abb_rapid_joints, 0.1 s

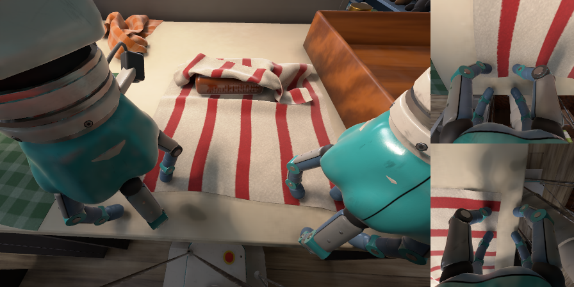R joints 56 34 -80 138 61 -96 -23, 202 -116 14, -5 0 -100, -71 71 3, 50, tips 0 -32 123, 32 0 123, 0 32 123, -31 0 123. L joints 72 32 -92 134 -113 82 73, 214 94 14, -5 0 -100, 71 -70 -3, 49, tips 0 31 123, 31 0 123, 0 -31 123, -31 0 123. Torso joints 477. Base. Head 3 54. Camera 148 4 210, 58 3 -81, 5 -100 0
T_ROB_R: MoveAbsJ [55.8,34.4,-80.3,138.3,60.9,-96.3,-23.0], vmax, fine, tool0;
T_ROB_R: g_MoveTo 50.4;
T_ROB_R: Set_thumb [0.0,-32.0,123.4];
T_ROB_R: Set_index [32.0,0.0,123.1];
T_ROB_R: Set_middle [0.0,31.9,122.6];
T_ROB_R: Set_ring [-31.5,0.0,123.0];
T_ROB_L: MoveAbsJ [71.9,32.0,-91.6,133.8,-113.4,81.7,73.4], vmax, fine, tool0;
T_ROB_L: g_MoveTo 48.5;
T_ROB_L: Set_thumb [0.0,30.9,123.2];
T_ROB_L: Set_index [31.2,0.0,123.0];
T_ROB_L: Set_middle [0.0,-31.0,122.8];
T_ROB_L: Set_ring [-31.0,0.0,122.8];
Set_torso [477.1];
Set_base [0.0,0.0,0.0];
Set_head [2.9,54.5];

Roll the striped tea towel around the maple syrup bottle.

T_ROB_R: MoveAbsJ [55.6,34.0,-80.6,137.8,61.1,-96.1,-23.2], vmax, fine, tool0;
T_ROB_R: g_MoveTo 41.2;
T_ROB_R: Set_thumb [0.0,-26.4,123.4];
T_ROB_R: Set_index [27.4,0.0,123.1];
T_ROB_R: Set_middle [0.0,28.1,123.6];
T_ROB_R: Set_ring [-26.5,0.0,123.0];
T_ROB_L: MoveAbsJ [71.7,31.6,-91.7,133.1,-113.1,81.6,73.1], vmax, fine, tool0;
T_ROB_L: g_MoveTo 40.1;
T_ROB_L: Set_thumb [0.0,26.1,123.1];
T_ROB_L: Set_index [26.4,0.0,123.0];
T_ROB_L: Set_middle [0.0,-27.2,122.7];
T_ROB_L: Set_ring [-27.3,0.0,122.8];
Set_base [-0.1,0.0,0.0];
